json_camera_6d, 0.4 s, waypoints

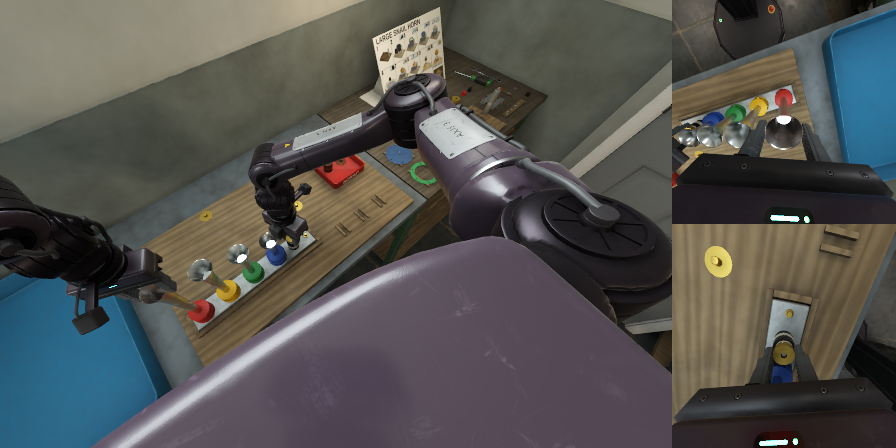R -132 41 736, 0 50 87, 85 46 -26, 29. L -354 130 494, 0 50 86, -95 27 -16, 49. Camera 753, 0 -50 -87
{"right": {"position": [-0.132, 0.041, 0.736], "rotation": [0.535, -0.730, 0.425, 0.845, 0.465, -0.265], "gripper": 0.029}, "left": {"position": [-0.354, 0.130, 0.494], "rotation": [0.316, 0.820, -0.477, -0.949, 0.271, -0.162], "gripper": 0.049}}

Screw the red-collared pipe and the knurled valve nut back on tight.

{"right": {"position": [-0.129, 0.039, 0.737], "rotation": [0.986, -0.145, 0.082, 0.166, 0.855, -0.492], "gripper": 0.000}, "left": {"position": [-0.354, 0.131, 0.493], "rotation": [-0.331, 0.815, -0.475, -0.944, -0.290, 0.160], "gripper": 0.040}}
